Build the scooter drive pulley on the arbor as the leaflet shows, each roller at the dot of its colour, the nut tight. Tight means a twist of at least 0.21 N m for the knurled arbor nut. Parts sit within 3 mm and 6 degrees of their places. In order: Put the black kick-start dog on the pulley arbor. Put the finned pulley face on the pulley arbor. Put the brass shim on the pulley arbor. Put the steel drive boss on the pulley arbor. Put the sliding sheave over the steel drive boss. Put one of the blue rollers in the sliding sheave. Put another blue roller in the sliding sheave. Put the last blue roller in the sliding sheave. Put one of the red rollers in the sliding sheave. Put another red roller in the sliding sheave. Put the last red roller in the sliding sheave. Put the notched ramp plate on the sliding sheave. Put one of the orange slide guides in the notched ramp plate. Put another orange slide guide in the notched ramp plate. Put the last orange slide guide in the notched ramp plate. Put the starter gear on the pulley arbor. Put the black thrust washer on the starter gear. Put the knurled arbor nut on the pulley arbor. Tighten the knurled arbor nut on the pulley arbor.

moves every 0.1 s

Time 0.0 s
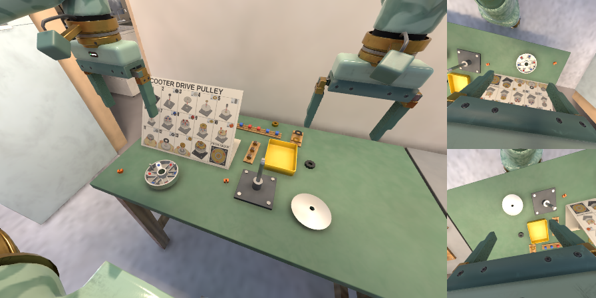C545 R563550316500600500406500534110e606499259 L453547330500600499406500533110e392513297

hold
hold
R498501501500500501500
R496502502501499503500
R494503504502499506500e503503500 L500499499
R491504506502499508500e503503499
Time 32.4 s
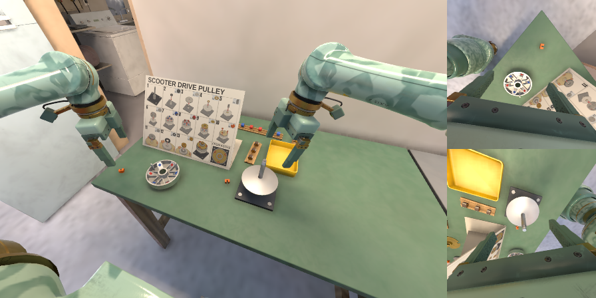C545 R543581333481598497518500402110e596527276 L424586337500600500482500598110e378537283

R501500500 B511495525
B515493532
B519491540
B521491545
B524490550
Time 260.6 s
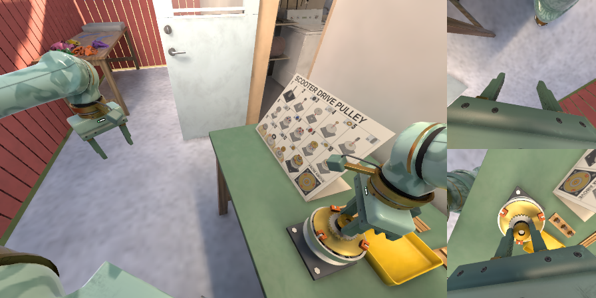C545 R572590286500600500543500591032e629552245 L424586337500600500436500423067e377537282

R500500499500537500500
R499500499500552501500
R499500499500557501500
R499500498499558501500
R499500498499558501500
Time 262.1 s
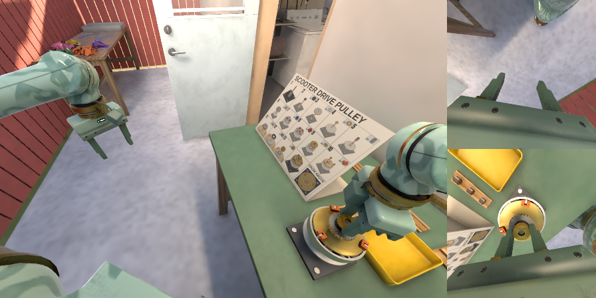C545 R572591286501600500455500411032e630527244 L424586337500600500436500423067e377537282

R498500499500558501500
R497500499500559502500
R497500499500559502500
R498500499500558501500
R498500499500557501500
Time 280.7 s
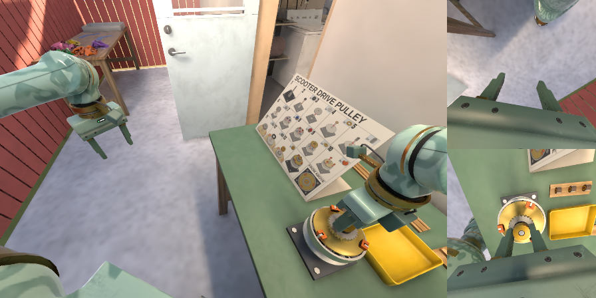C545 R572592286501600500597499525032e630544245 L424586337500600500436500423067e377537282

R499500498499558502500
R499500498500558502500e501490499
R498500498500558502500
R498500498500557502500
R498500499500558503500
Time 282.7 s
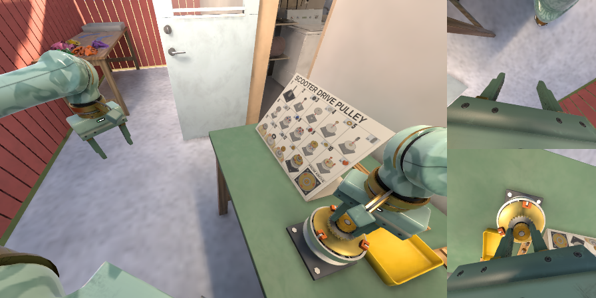C545 R572592286501600500437500578034e626513245 L424586337500600500436500423067e377537282

hold
R499500500500504501500
hold
R499500500500501500517
hold
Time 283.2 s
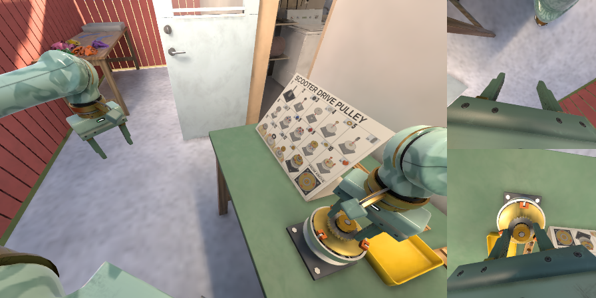C545 R572592286500600500442500581050e626513245 L424586337500600500436500423067e377537282

hold
hold
R501498499
R500490499
R500478499
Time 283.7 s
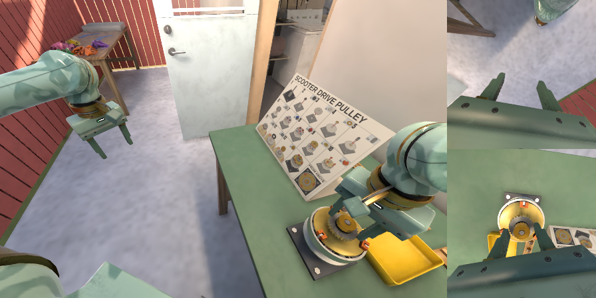C545 R572589286500600500442500582050e626512244 L424586337500600500436500423067e377537282

R503461497
R509448493
R521451484500500499500
R531462476
R530477477
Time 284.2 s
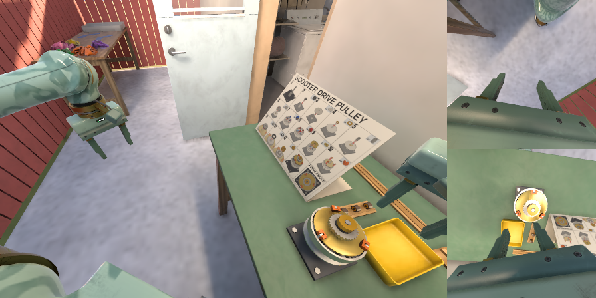C545 R581566278500600501442499582050e629503227 L424586337500600500436500423067e377537282

R521489483
R511496491
hold
hold
hold
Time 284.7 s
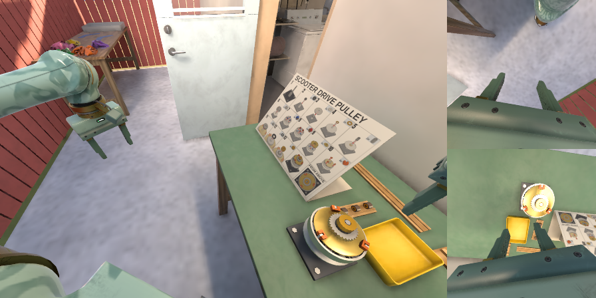C545 R585564275500600500442500582050e632505220 L424586337500600500436500423067e377537282

hold
hold
hold
hold
hold
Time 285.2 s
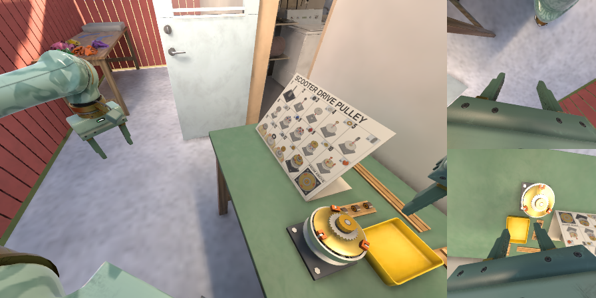C545 R585564275500600500442500582050e632505220 L424586337500600500436500423067e377537282

hold
hold
hold
hold
hold
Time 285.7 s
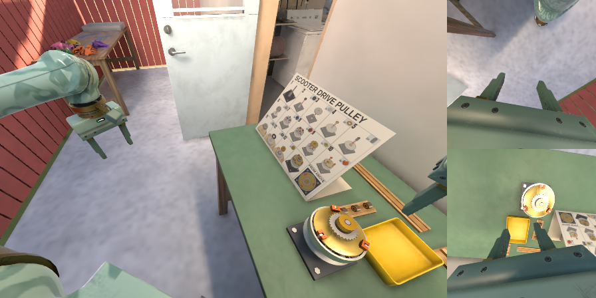C545 R585564275500600500442500582050e632505220 L424586337500600500436500423067e377537282

done
